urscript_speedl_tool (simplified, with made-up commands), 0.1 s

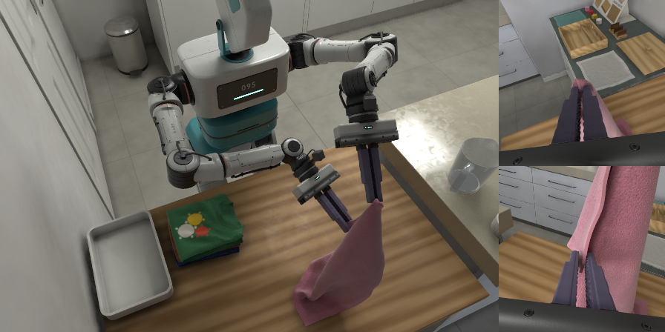R 248 939 546, 58 37 -72, -78 0 -63, 11. L 259 725 492, 11 57 -82, -99 0 -13, 5. Base. Camera 1952, -2 78 63, 100 2 0

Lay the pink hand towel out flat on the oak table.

right: speedl(in_tool([0.000, 0.000, 0.000, 0.00, 0.00, 0.00]), a=5)
right: rq_move(255)
left: speedl(in_tool([0.000, 0.000, 0.000, 0.00, 0.00, 0.00]), a=5)
left: rq_move(241)
set_base([0.000, 0.000, 0.00])
